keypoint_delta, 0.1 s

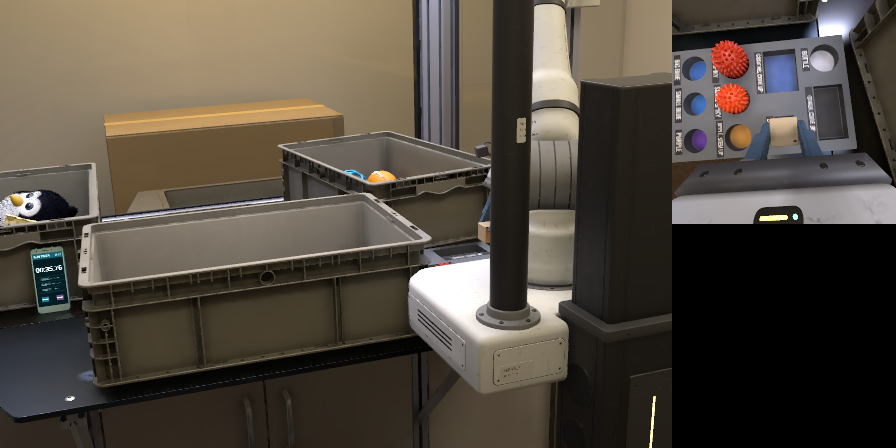R 316 513 1683, -41 91 -12, -28 0 96, 37. Base. Camera 626, -1 28 96, 100 5 0

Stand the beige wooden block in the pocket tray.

R500533500490500534510500464 B500500500
